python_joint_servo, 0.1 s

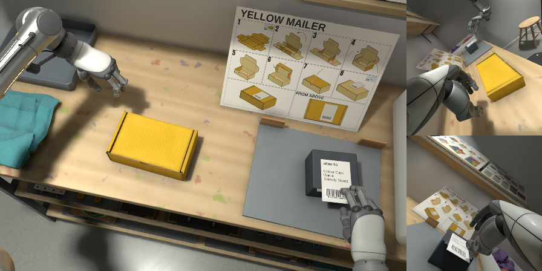R joints 41 80 -108 130 -64 -77 132, 460 -286 161, 72 9 -69, 69 8 72, 32, tips 15 27 134, 25 75 135, 7 75 136, -11 43 71. L joints 41 57 -29 82 105 -83 -68, 637 352 145, 0 -9 -100, -1 100 -9, 39, tips 14 -23 134, 25 -78 136, 6 -78 135, -11 -43 71. Torso joints 799. Base. Camera 166 0 969, 43 8 -90, 22 -98 2
right.servo_j([0.715, 1.401, -1.888, 2.270, -1.124, -1.347, 2.310])
right.gripper.move(0.032)
right.move_thumb(0.015, 0.027, 0.134)
right.move_index(0.025, 0.075, 0.135)
right.move_middle(0.007, 0.075, 0.136)
right.move_ring(-0.011, 0.043, 0.071)
left.servo_j([0.724, 0.986, -0.510, 1.424, 1.840, -1.451, -1.189])
left.gripper.move(0.039)
left.move_thumb(0.014, -0.023, 0.134)
left.move_index(0.025, -0.078, 0.136)
left.move_middle(0.006, -0.078, 0.135)
left.move_ring(-0.011, -0.043, 0.071)
torso.move(0.799)
base.move(0.000, 0.000, 0.000)

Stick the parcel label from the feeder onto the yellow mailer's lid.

right.servo_j([0.682, 1.373, -1.892, 2.185, -1.167, -1.354, 2.372])
right.gripper.move(0.031)
right.move_index(0.026, 0.075, 0.136)
left.servo_j([0.725, 0.986, -0.511, 1.422, 1.839, -1.452, -1.190])
left.move_thumb(0.014, -0.024, 0.134)
